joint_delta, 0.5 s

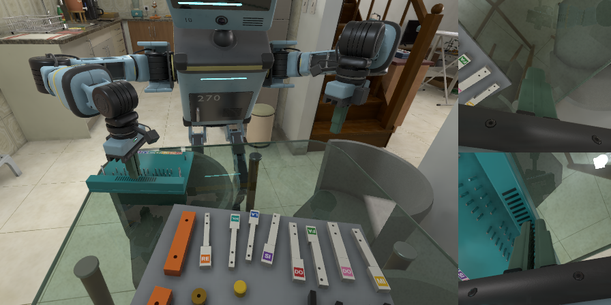R joints 136 54 -97 105 -84 90 -20, 522 -286 77, 0 1 -100, 94 -34 0, 4. L joints 141 43 -85 92 -79 103 -102, 559 243 202, 4 -1 -100, -46 89 -3, 0. Torso joints 262. Base. Camera 1054 -121 479, -82 14 -55, 15 99 2

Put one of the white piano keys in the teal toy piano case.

R492454504447499499703496 L478491489454464463664501 B500500500
